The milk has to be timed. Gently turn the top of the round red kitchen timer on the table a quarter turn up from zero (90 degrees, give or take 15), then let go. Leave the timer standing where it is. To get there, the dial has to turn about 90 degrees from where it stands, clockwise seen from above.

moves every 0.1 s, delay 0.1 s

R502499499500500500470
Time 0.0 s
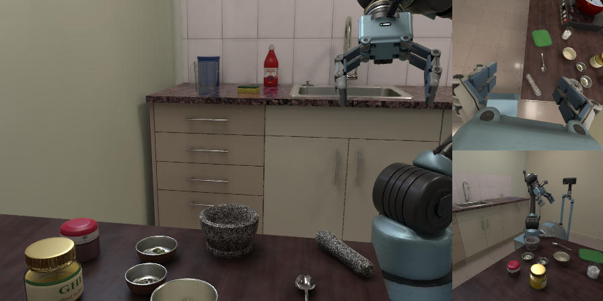C515 R564523421484573433404506529120

R497500499
R489501500500499500500
R475503503500498500500
R461504506500496500500
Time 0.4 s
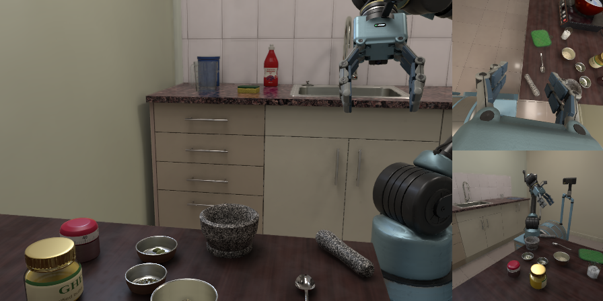C515 R559524422485572433404506527090

R450506507500495501500
R445507508500495501500
R444507509500495501500
R443507509501495501500
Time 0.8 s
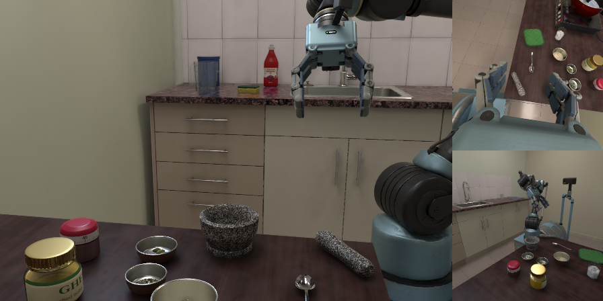C515 R538527426490571431402505520090

R443507508501495501500
R443507508501494500500
R443507508500494500500
R442508508500494501500
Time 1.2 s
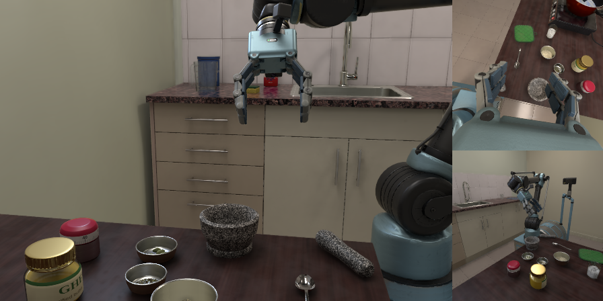C515 R514530429496571430401505511090

R443509508500494501500
R443509507500494501500
R443509507500493501500
R443509506500493501500
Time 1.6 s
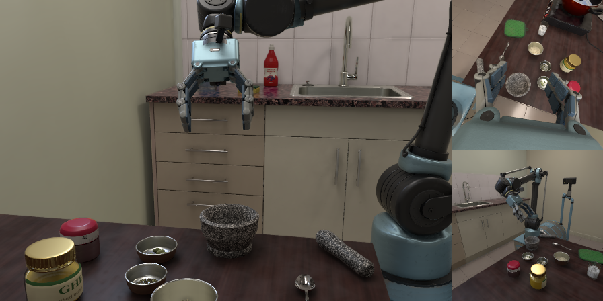C515 R490534433502571430400504502090

R443510506500492501500
R444510506500492501500
R444512505500491501500
R444512504499491501500
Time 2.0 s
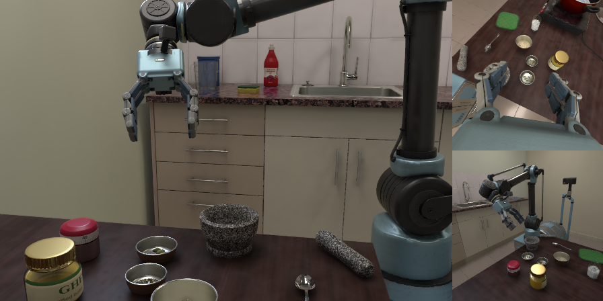C515 R467539435510571430401503490090

R444514503499490501500
R444515503499488501500
R446519500499486501500
R448522497499484501500
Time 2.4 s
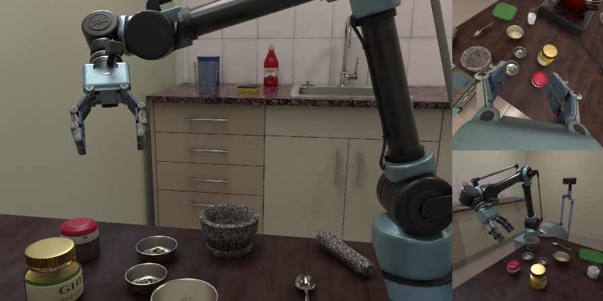C515 R444546437521570431404502473090

R459523492498483501500
R472523489498483501500
R488518488498486501500
R497514490499489501500
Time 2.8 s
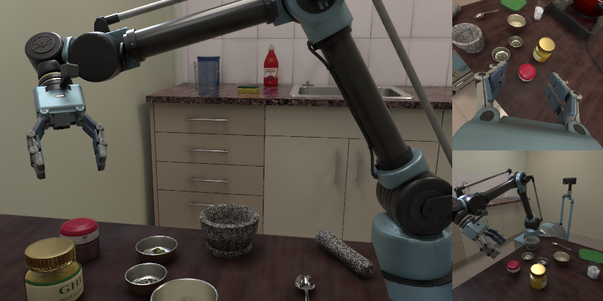C515 R431555433536568436412500452090

R502507493500493500500
R502504495500496500500
hold
hold
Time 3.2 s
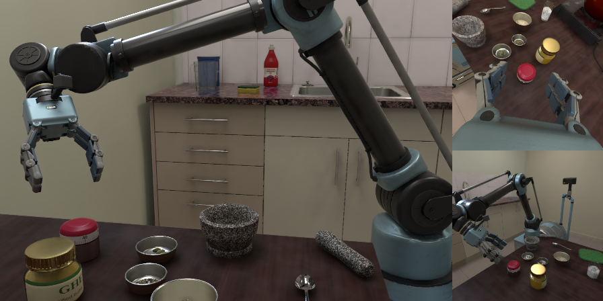C515 R431558431540568439416500445090

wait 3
R502498500
R502497500
hold
hold
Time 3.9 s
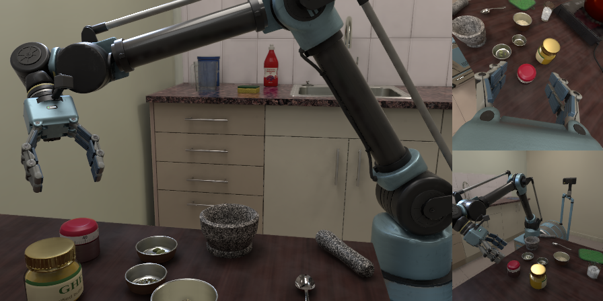C515 R432557431540568438416500446090

R502500498
R505506493
R509515486
R513524479
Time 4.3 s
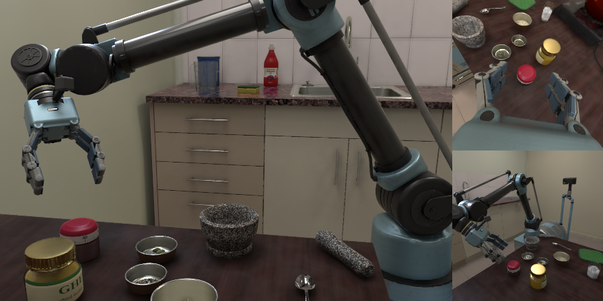C515 R433560428540568438416500446090

R516529475
R514526477
R511518483
R506509491
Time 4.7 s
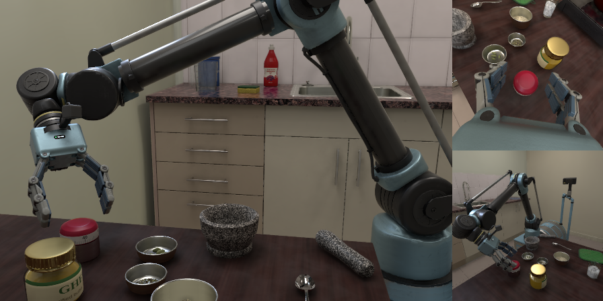C515 R438571420540568438416500446090

R504504495
hold
hold
hold
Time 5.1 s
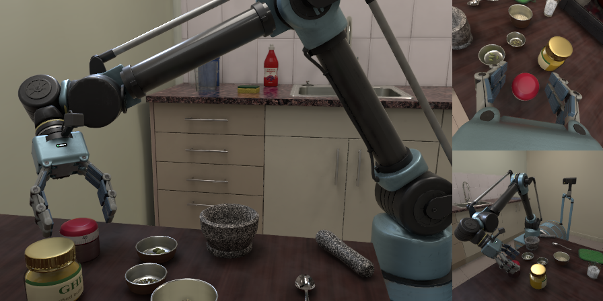C515 R439572418540568438416500446090

R501498500500500500463
hold
hold
hold
hold
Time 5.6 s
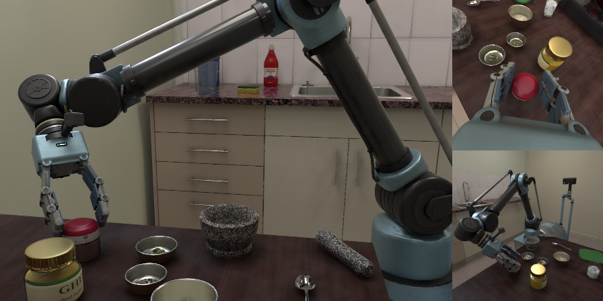C515 R439572418540568438416500446060

hold
R501502499
R502507499
R502509498500501501500
R502510498500502501500
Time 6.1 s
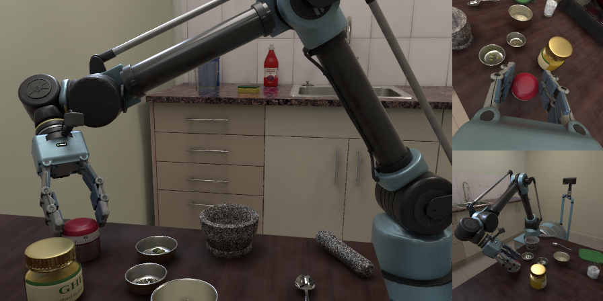C515 R439572418540568438416500446060

R502510498500505501500
R501510498500508500500
R501510497500512500500
R501510497501515500500
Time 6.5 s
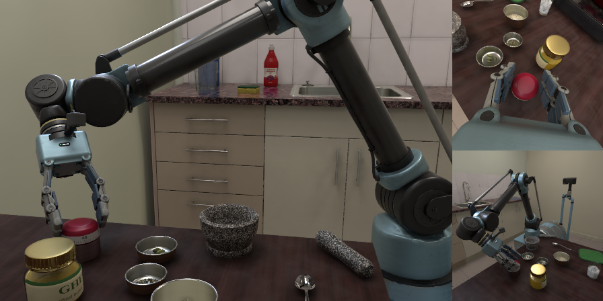C515 R439572418533568434411500455060

R501510497501517501500
R501510497501518501500
R501510497500518501500
R500510497500518500500
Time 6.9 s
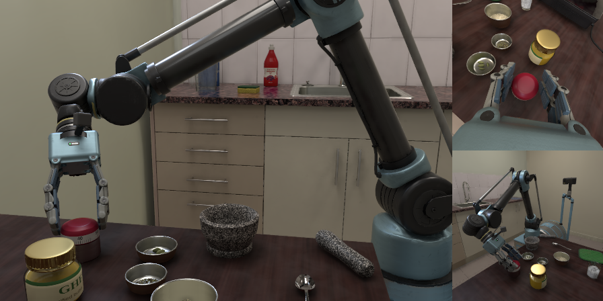C515 R439572418516568428403500477060

R500510497501518500500
R500510497501518500500
R500510497501518500500
R500510498500518500500
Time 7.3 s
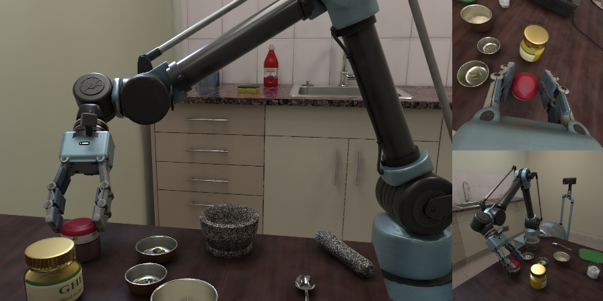C515 R438572418498568427400500502060

R500510498500519500500
R500510498501519500500
R500510498501518500500
R500510498501518500500
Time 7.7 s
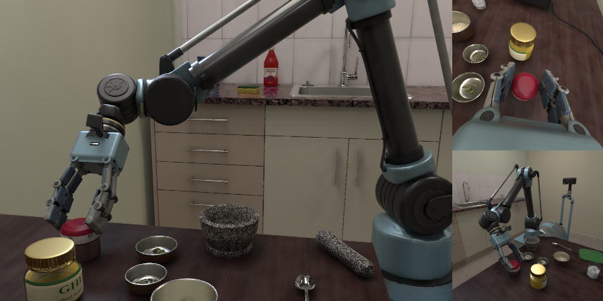C515 R438572418480568429404500528060

R500510498501518500500
R499510498501518500500
R499510498501518500500
R499510498501518500500
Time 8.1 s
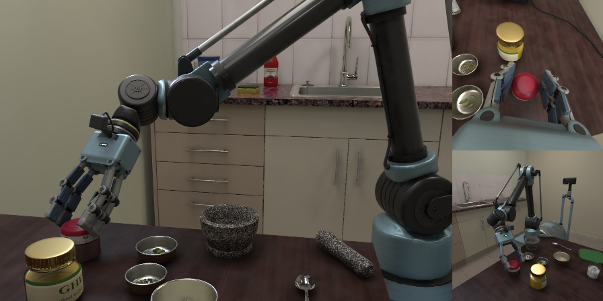C515 R438572418463567436414500551060

R499510498501518500500
R499510498501518500500
R499511499501518500500
R499510499501518499500
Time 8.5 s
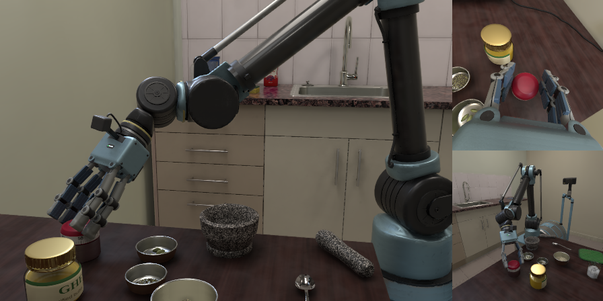C515 R437573419448567448429500571060

R499510499501518499500
R499510499501517499500
R499510499501516500500
R499510499501513500500
